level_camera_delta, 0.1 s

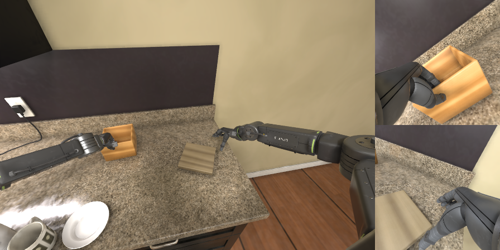R 154 502 523, -45 89 -2, -22 -8 97, 80, tips 13 -7 104, 18 85 106, 3 85 105, -10 86 102, -23 82 89. L -355 493 482, 4 96 26, 30 24 -92, 4, tips 13 -30 104, 18 -46 106, 3 -46 106, -10 -51 102, -23 -54 92. Camera 583, 0 60 80, 100 0 0

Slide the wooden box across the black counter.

R500500500500500500499t500500501i500500500m500500500r500500500l499503498 L512500495500491500496t504472486i499517492m501509495r500503499l500502499
